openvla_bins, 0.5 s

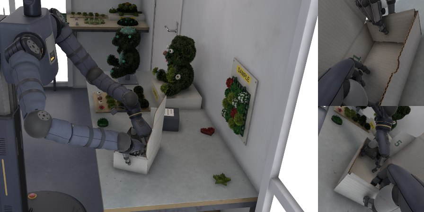R -118 223 1741, 1 79 61, 32 -58 75, 7, tips 15 32 123, 15 62 124, 7 46 61, -10 42 57, -22 42 51. L -90 187 1895, -8 89 45, -63 -39 67, 46, tips 14 -7 124, 14 -94 125, 6 -44 73, -10 -40 65, -21 -40 58. Base. Camera 1038, 7 -89 -45

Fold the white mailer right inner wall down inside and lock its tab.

129 129 130 128 128 128 1 127 127 128 128 129 128 128 128 128 128 128 128 128 128 128 128 128 128 128 128 128 125 128 128 128 128 128 128 128 128 128 128 128 128 128 128 128 128 128 128
